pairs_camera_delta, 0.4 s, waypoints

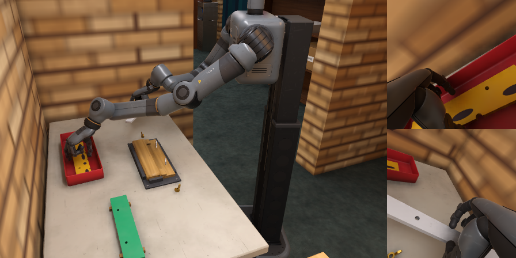R -251 -88 1459, -5 89 46, -90 -23 36, 12, tips 17 27 108, 26 65 109, 6 45 63, -14 43 56. L -459 109 1236, -3 90 44, 83 -22 51, 38, tips 16 -9 124, 27 -84 125, 6 -44 74, -13 -40 66. Base. Camera 696, 0 -89 -46

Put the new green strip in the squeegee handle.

R: position x=+0 y=-1 z=+0 grip=-12 thumb thumb_x=+3 thumb_y=+15 thumb_z=-7 index index_x=-1 index_y=-14 index_z=-7 middle middle_x=+0 middle_y=+0 middle_z=+0 ring ring_x=+0 ring_y=+0 ring_z=+0 | L: position x=+9 y=-48 z=-38 rotation rx=+0.0 ry=+0.4 rz=+0.2 grip=+1 thumb thumb_x=+0 thumb_y=+0 thumb_z=+0 index index_x=+0 index_y=+0 index_z=+0 middle middle_x=+0 middle_y=+0 middle_z=+0 ring ring_x=+0 ring_y=+0 ring_z=+0
